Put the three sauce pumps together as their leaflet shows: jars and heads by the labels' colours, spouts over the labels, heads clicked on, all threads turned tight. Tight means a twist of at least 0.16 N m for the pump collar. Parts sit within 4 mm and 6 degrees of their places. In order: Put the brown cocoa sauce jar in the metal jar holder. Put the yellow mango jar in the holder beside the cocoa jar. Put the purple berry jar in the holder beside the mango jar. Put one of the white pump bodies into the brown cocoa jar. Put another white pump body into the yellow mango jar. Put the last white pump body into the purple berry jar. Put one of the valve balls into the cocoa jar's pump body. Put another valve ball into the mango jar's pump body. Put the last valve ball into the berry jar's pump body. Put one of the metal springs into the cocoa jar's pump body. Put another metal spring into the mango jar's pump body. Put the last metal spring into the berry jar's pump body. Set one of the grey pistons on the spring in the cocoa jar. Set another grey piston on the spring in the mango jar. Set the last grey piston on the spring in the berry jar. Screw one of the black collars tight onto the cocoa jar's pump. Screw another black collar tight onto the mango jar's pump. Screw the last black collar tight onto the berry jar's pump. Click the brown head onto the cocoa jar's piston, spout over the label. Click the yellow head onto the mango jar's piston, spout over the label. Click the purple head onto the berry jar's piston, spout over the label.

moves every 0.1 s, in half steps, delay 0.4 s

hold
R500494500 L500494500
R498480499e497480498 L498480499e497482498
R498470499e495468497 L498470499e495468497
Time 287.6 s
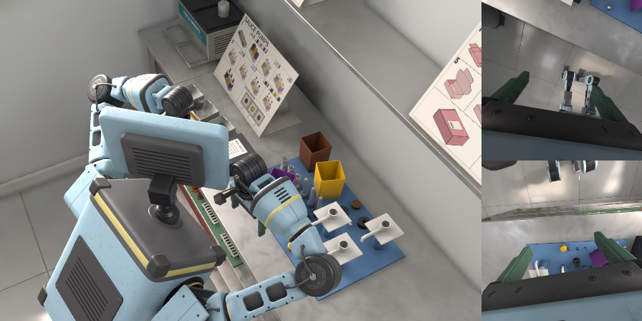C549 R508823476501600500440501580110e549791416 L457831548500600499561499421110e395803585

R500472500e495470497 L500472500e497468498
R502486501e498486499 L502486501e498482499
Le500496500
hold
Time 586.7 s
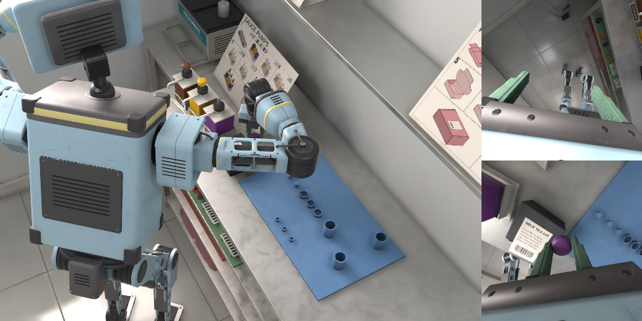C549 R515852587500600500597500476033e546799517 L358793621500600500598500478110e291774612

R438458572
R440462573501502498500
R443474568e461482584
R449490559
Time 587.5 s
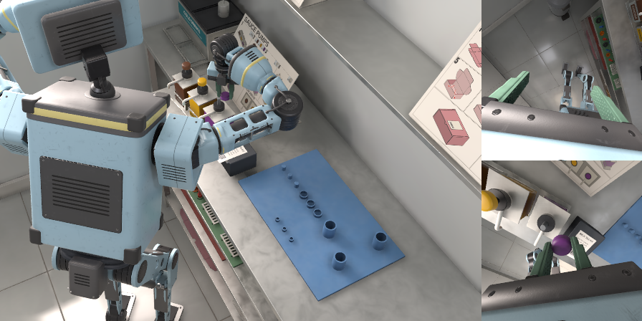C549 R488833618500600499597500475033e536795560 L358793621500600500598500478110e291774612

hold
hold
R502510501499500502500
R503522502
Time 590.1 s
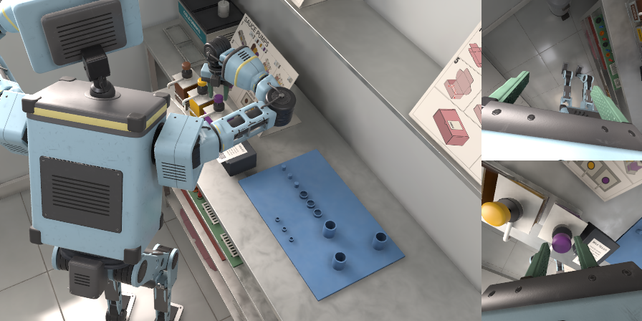C549 R484841624499600499597500475044e533799566 L359793621500600500598500478110e291774612

R484448420500500500500e520460458
R482460411e521466454
R484472412e518478459
R484480422
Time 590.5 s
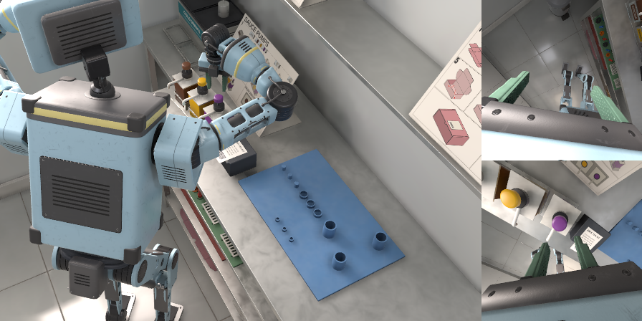C549 R482825617499600500597501475044e533792565 L358793621500600500598500478110e291774612

R487500443
R492512466
R497512483
hold
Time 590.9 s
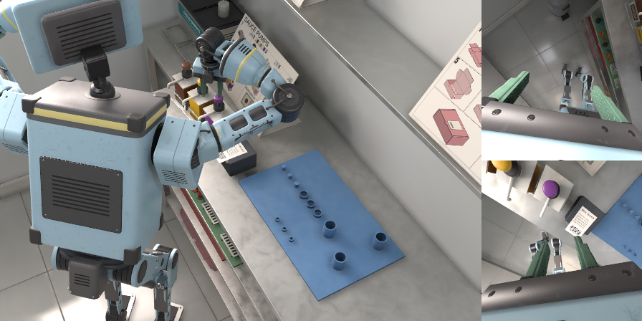C549 R479817599500600500597500475044e537785556 L358793621500600500598500478110e291774612

hold
hold
hold
hold
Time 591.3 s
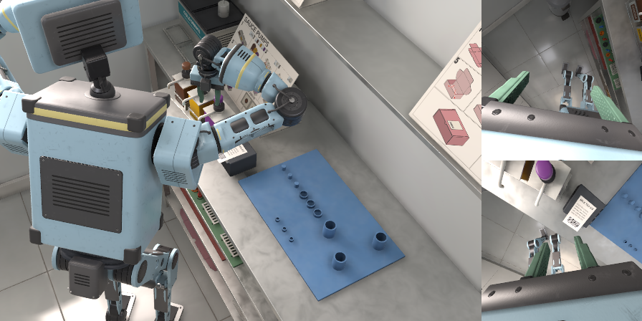C549 R477819592500600500597500475044e539785552 L358793621500600500598500478110e291775612

hold
hold
hold
hold
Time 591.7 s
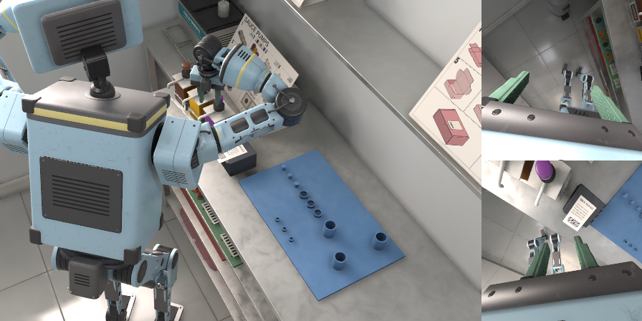C549 R477819592500600500597500475044e539785552 L358793621500600500598500478110e291775612

hold
hold
hold
hold
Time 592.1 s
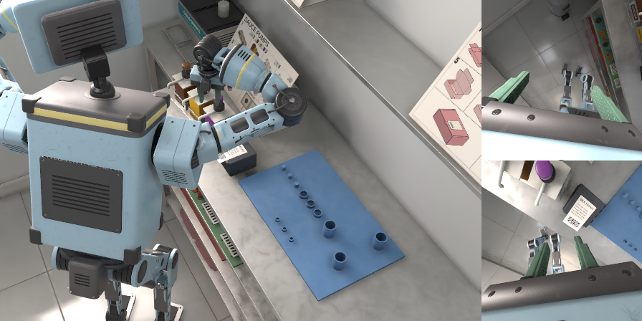C549 R477819592499600500597500475044e539785552 L358793621500600500598500478110e291774612

done
